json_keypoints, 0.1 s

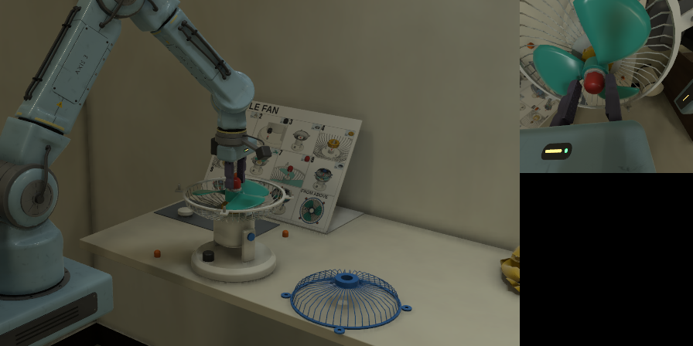R 512 -127 202, -1 0 -100, -99 -14 0, 38. Camera -748 -1129 735, 77 56 -30, 60 -80 2
{"arm": {"points": [512.3, -127.0, 322.0, 540.3, -122.7, 201.9, 483.1, -130.6, 202.1]}}

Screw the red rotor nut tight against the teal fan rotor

{"arm": {"points": [514.0, -131.8, 321.7, 539.3, -119.2, 201.6, 487.1, -144.0, 201.9]}}
